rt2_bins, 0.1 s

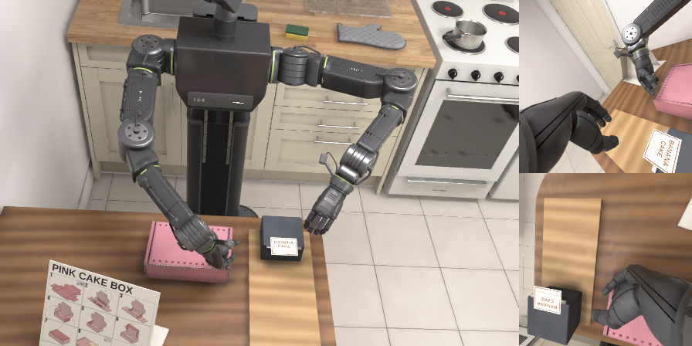R 546 58 956, -67 62 -42, 43 -13 -89, 15, tips 13 20 104, 13 59 105, 5 37 62, -8 34 55, -18 33 50. L 522 253 1058, 6 -23 -97, -85 49 -17, 23, tips 12 -21 105, 18 -57 105, 4 -57 105, -11 -58 102, -23 -60 92. Base. Camera 1398 -13 2148, -69 9 -72, 2 99 10

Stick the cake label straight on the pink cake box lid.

0 128 136 128 131 139 112 201 128 128 128 128 128 128 128 128 128 128 128 128 128 128 128 128 128 128 128 128 128 180 128 128 128 128 128 128 128 128 128 128 128 128 128 128 128 128 128 128
